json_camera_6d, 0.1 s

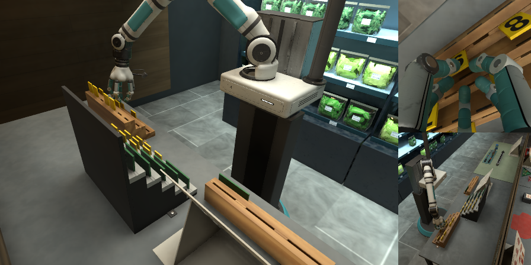R -359 -161 1192, -14 89 44, -72 21 -66, 31, tips 0 -23 147, 22 -7 147, 14 19 147, -14 19 147, -23 -7 147. Base. Camera 627, 3 -84 -55
{"arm": {"position": [-0.359, -0.161, 1.192], "rotation": [0.677, 0.412, -0.610, -0.723, 0.214, -0.657], "gripper": 0.031, "thumb": [0.000, -0.023, 0.147], "index": [0.022, -0.007, 0.147], "middle": [0.014, 0.019, 0.147], "ring": [-0.014, 0.019, 0.147], "little": [-0.023, -0.007, 0.147]}, "base": [0.000, 0.000, 0.000]}

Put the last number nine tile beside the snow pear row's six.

{"arm": {"position": [-0.367, -0.157, 1.204], "rotation": [0.674, 0.419, -0.608, -0.725, 0.219, -0.653], "gripper": 0.031, "thumb": [0.000, -0.023, 0.147], "index": [0.023, -0.008, 0.147], "middle": [0.014, 0.019, 0.147], "ring": [-0.014, 0.019, 0.147], "little": [-0.023, -0.007, 0.147]}, "base": [0.000, 0.000, 0.000]}
